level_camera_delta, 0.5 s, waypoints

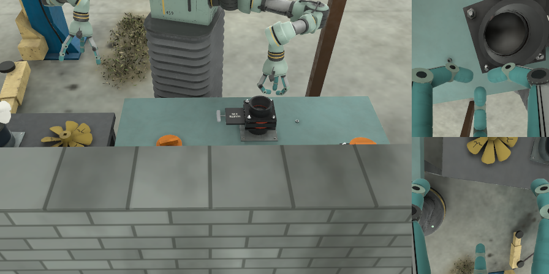R -522 906 1316, -17 94 -29, -93 -7 35, 142, tips 0 -82 147, 71 41 147, -71 41 147. L 261 962 1143, 6 99 -15, -97 2 -24, 23, tips 0 19 132, 17 -10 133, -16 -10 133. Base. Camera 1979, 0 73 69, 100 1 0

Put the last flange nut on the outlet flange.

R500500500 L581572495503404512501t500500500i499500499m500499500 B500500500
